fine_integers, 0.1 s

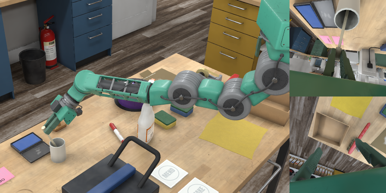R 550 32 298, 0 0 -100, 0 100 0, 104. L 164 976 146, -31 63 -72, -90 -44 0, 14. Base. Camera -986 692 1081, 83 -6 -55, -4 -100 5
54952,3206,29796,-1,31412,1,10400,16437,97564,14584,-21938,13738,8938,1422,0,0,0

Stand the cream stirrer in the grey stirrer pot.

54955,3211,29798,-1,31412,3,10400,16503,97437,13888,-21932,13743,8930,846,6,-7,0
